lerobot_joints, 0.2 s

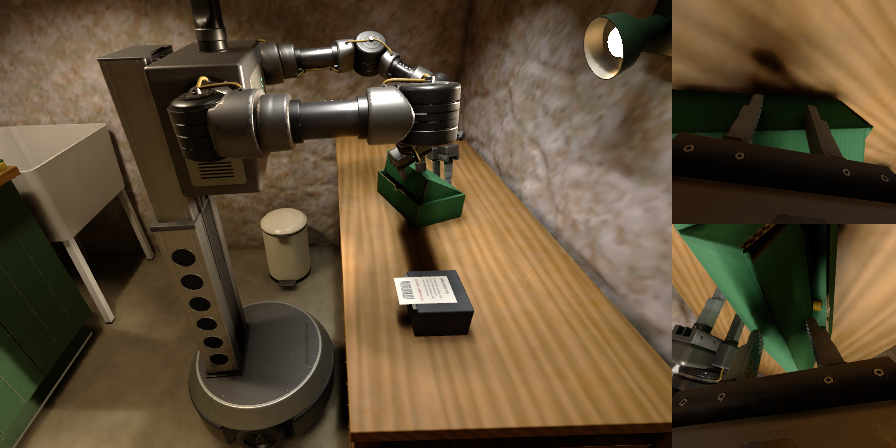R joints 93 11 -100 99 -52 -14 66, 547 58 135, 28 45 -85, -88 -23 -41, 52. L joints 96 10 -124 61 -48 25 -15, 669 115 65, 7 -25 -97, 24 -93 26, 49. Torso joints 718. Base. Camera 247 -874 598, 6 82 -56, 100 -9 -2
{"right_j1.pos": 93.2, "right_j2.pos": 10.7, "right_j3.pos": -100.0, "right_j4.pos": 99.2, "right_j5.pos": -51.8, "right_j6.pos": -13.8, "right_j7.pos": 65.8, "right_grip.pos": 47, "left_j1.pos": 95.7, "left_j2.pos": 9.8, "left_j3.pos": -123.6, "left_j4.pos": 60.8, "left_j5.pos": -47.7, "left_j6.pos": 24.9, "left_j7.pos": -15.3, "left_grip.pos": 45, "t1.pos": 717.7, "forward.pos": 0.0, "left.pos": 0.0, "turn_left.pos": 0.0}

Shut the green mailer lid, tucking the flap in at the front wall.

{"right_j1.pos": 90.6, "right_j2.pos": 12.2, "right_j3.pos": -101.2, "right_j4.pos": 103.0, "right_j5.pos": -48.5, "right_j6.pos": -21.4, "right_j7.pos": 64.1, "right_grip.pos": 52, "left_j1.pos": 95.6, "left_j2.pos": 9.6, "left_j3.pos": -123.7, "left_j4.pos": 60.6, "left_j5.pos": -47.7, "left_j6.pos": 25.5, "left_j7.pos": -15.7, "left_grip.pos": 45, "t1.pos": 717.6, "forward.pos": 0.0, "left.pos": 0.0, "turn_left.pos": 0.0}
